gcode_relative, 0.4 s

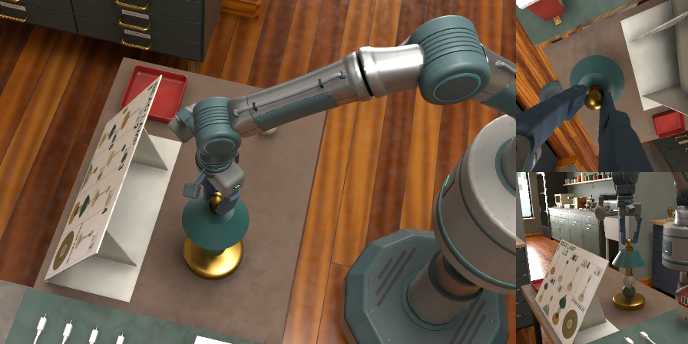R 527 475 1033, 0 0 -100, 97 -24 0, 26. Base. Camera 187 976 2241, 22 -43 -88, -81 -58 8

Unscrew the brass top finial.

G91 G1 X-1.0 Y8.5 Z-0.1 A0.7 B0.2 C39.7 S20.8
